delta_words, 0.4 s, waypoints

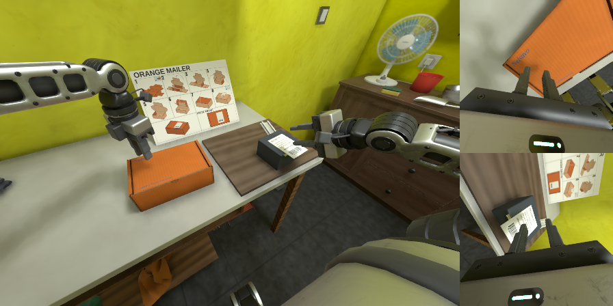R 202 286 397, -48 53 70, -29 -85 45, 36. L -250 311 345, 0 100 0, 87 0 -49, 26. Base. Head -26 42. Camera 446, 0 67 74, 100 0 0

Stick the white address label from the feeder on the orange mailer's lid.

R right 56 down 17 near 32 tipaway 6 ccw 1 tipleft 4 L left 1 down 1 cw 33
